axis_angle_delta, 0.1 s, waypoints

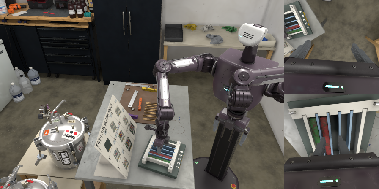R 554 -195 81, 0 0 -100, -94 -33 0, 32. L 512 124 403, 0 0 -100, 0 100 0, 110. Base. Camera 1259 277 1162, -59 -51 -62, -65 76 -1

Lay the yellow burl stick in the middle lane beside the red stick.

right position: -1.7 -1.7 0.6; rotation: -0.42 0.66 0.63 0.4
left position: 0.0 0.0 0.0; rotation: 0.22 -0.97 0.06 0.1
base: 0.0 0.0 0.1
